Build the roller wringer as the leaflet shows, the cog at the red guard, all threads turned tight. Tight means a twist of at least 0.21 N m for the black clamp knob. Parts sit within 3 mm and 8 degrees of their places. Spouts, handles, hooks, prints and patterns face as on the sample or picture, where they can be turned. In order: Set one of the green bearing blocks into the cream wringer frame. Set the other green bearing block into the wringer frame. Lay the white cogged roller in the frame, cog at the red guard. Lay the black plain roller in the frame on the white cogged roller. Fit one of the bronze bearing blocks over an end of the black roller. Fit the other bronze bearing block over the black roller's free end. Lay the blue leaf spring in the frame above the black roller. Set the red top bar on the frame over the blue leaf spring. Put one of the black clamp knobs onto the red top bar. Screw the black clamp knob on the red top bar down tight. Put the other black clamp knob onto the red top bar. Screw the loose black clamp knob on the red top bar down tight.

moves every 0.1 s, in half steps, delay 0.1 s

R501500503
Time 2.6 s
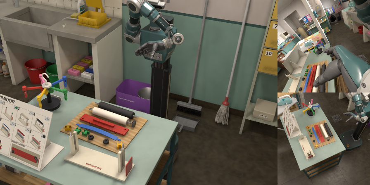C533 R517703659440544433426501567096t515488623i521606624m504606625r487607622l472604602e506638701

Rm500498500
Ri498500500m500481499r500489501l500498501
Ri496500500m500456485r500458494l502476507
Ri495500500m502444462r502436467l506446496
Rm502458456r503448447l507438468
Ri498500500m502481468r502475456l504462454
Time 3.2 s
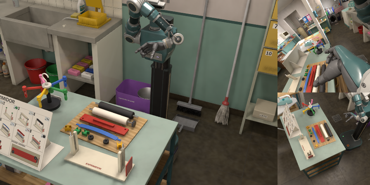C533 R517703659440544433426501567076t515488623i517605624m505553600r488551604l476564606e506638701

Rr501496479l502488462
Rm500499494r500500495l500500484
Rm500500495r500501495l501500494
R501494503
R501484503e500486500
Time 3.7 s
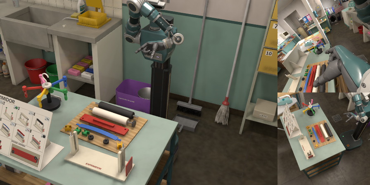C533 R517703659440544433426501567072t515488623i516605624m506543575r490540568l479539560e506638701

R501470503e501470498
R502458501e500458500
R502450501e497456503
R501450503e497456503
R501456503e498458499
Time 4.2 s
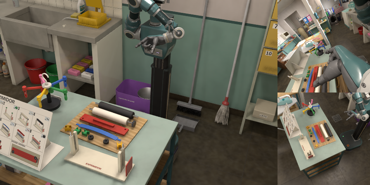C533 R517692659440544433426501567072t515488623i516605624m506543574r490540567l479539559e506630702

R501460503e501460498
R501462503e501460498
R501458503e500458500
R501456503e500458500
R501456503e500458500
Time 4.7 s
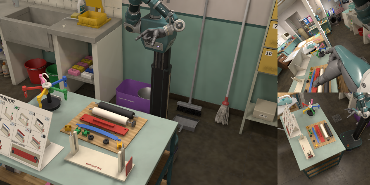C533 R517681659440544433426501567072t515488623i516605624m506543574r490540567l479539559e506619702

R501458503e500458500
R501464503e501460498
R501474503e504464493
R502488501e504480495
R502496501
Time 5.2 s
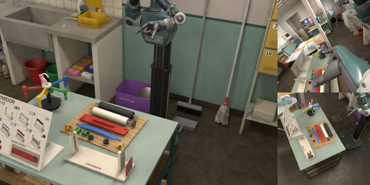C533 R517672659440544433426501567072t515488623i516605624m506543574r490540567l479539559e506608701

hold
hold
hold
hold
R501500503 B502501505
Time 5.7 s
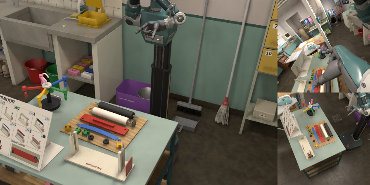C533 R517672659440544433426501567072t515488623i516605624m506543574r490540567l479539559e506607701

B505502514
B510503527
B515505539
B519507549
B522509558
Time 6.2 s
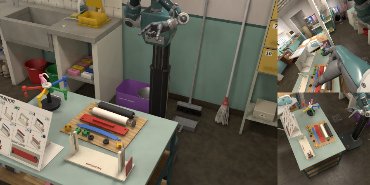C533 R523671652447544428420501560072t515488623i516605624m506543574r490540567l479539559e509607695

B525510565
B527511571
B528511575
B529511577
B529512577
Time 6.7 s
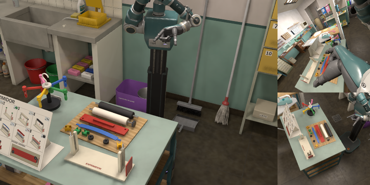C533 R546672634467544417407501537072t515488623i516605624m506543574r490540567l479539559e520607673

B528512575
B526511571
B524509565
B522508558
B519507549
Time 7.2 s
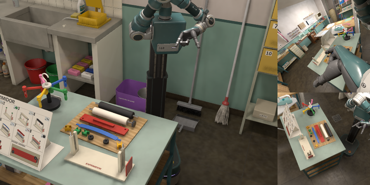C533 R574672623491544411401501511072t515488623i516605624m506543574r490540567l479539559e539607653

B515506539
B510504527
B505502515
hold
hold
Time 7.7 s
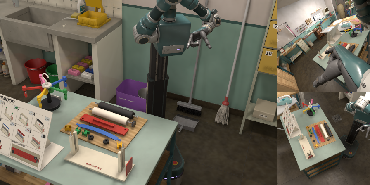C533 R587672621500544410400501500072t515488623i516605624m506543574r490540567l479539559e550607646

hold
hold
hold
hold
hold
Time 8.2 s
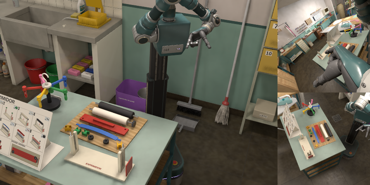C533 R586672621500544410400501500072t515488623i516605624m506543574r490540567l479539559e550607646

hold
hold
R501502503501500498500
R503504503501498496500
R504506506504498495500
R508508509507498492500e496508480
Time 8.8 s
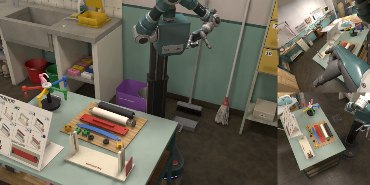C533 R586672621502545411400502499072t515488623i516605624m506543574r490540567l479539559e550607646

R511512510508498488500e497512472
R513516511509496486500e496514469
R514518515512496483500e494514468
R517518518515496480500e491518463
R518518521516496478500e491522459
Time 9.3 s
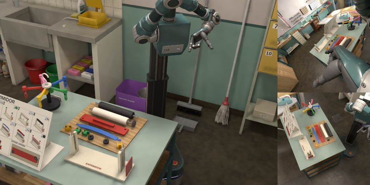C533 R590677624511553416401516497072t515488623i516605624m506543574r490540567l479539559e549610639

R520518522517498474500e492526455
R521516524520500471500e490530450
R523516525525502470500e487536445
R523514527526502467500e487542445
R523510527529506464500e484546442
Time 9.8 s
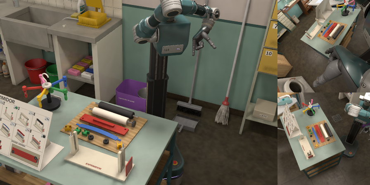C533 R597682631526564427409540503072t515488623i516605624m506543574r490540567l479539559e547618626

R523506527531508464500e484552442
R523500527534512463500e482560441
R523496525537516460500e480566442
R521490520541520459500e475572443
R518486517543524462500e475580445
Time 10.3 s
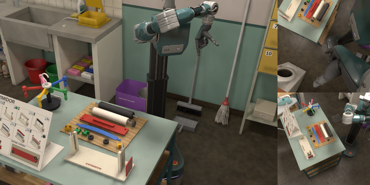C533 R604682638543572445430565530072t515488623i516605624m506543574r490540567l479539559e542633611

R516482510545528462500e473588449
R515478501549532462500e469592454
R509474492553534463500e466598459
R504472482554538466500e466606465
R499472472555542468500e463608472
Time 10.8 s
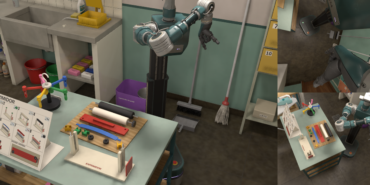C533 R608677638556575465469558576072t515488623i516605624m506543574r490540567l479539559e535656598

R497474461558544471500e460614480
R490478450562546473500e459618490
R483484439563548475500e454618499
R475490430566550480500e451614508
R468498421567550483500e445616519
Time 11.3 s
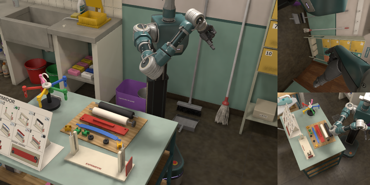C533 R605671624563576483519506598072t515488623i516605624m506543574r490540567l479539559e524687594

R460508414567552483500e443614529
R450520411567552485500e442610539
R443530408568552487500e443604548
R434540408569550490500e441598556
R424550408567550489500e440590564
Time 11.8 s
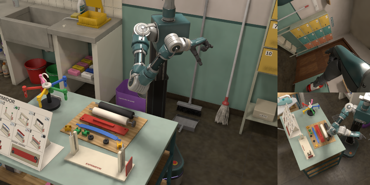C533 R591676600569572500557446561072t515488623i516605624m506543574r490540567l479539559e509717602

R414558411566550491500e437582572
R407566420564550492500e437572578
R400572428561550494500e438564582
R393576436560550493500e437554586
R388578445558548492500e436544588
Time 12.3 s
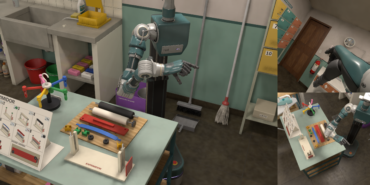C533 R565693578577563508564424488072t515488623i516605624m506543574r490540567l479539559e492738622

R382578455555546494500e439534587
R380576467550546496500e440524587
R379572476546546497500
R379566484544544496500
R380560493539542497500
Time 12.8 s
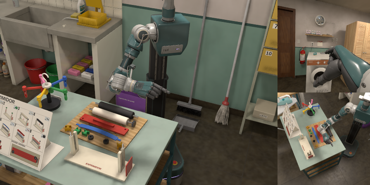C533 R532714567583556501541441430072t515488623i516605624m506543574r490540567l479539559e475747646

R382554500537540498500e448490577
R385548507534538499500e447482575
R390544511532538500500e451480570
R397540516529536502500e457478564
R405532518527532503500e462474557
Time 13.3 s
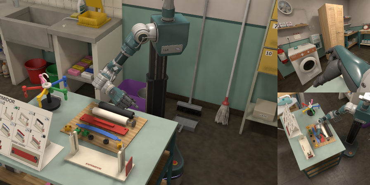C533 R500727567582556488508469405072t515488623i516605624m506543574r490540567l479539559e462744668

R409526519523530506500e465472552
R416522522521530505500e469470548
R423518522520528505500e470470545
R430512520516524503500e472470537
R437506518513522505500e476470532
